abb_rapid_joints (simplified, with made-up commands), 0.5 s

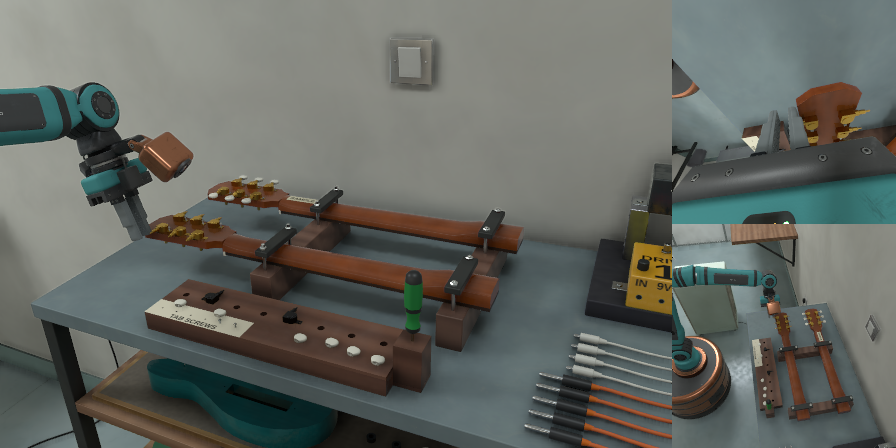R joints 4 5 96 -19 80 93, 695 -114 94, -4 -33 -94, 100 -6 -2, 13. Base. Camera -72 -845 555, 83 37 -42, 39 -92 -4
MoveAbsJ [3.7,4.7,96.4,-19.4,80.2,93.0], v10, fine, tool0;
g_MoveTo 13.4;
Set_base [0.0,0.0,0.0];

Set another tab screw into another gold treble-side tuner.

MoveAbsJ [4.0,4.7,96.3,-19.3,80.2,92.7], v10, fine, tool0;
Set_base [-0.2,0.0,0.0];
